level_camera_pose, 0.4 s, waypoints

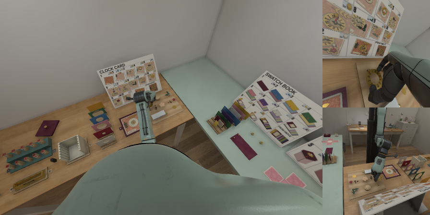R -95 782 562, 0 100 1, 30 -1 96, 33, tips 20 21 136, 21 91 137, 8 54 77, -13 51 68. Base. Camera 832, 0 83 56, 100 0 0
R476695390500600501530499596033t500500500i500500500m500500500r500500500 B500500500

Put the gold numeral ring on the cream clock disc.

R458698368500600500565500576018t500505499i501495499m500499501 B501500500
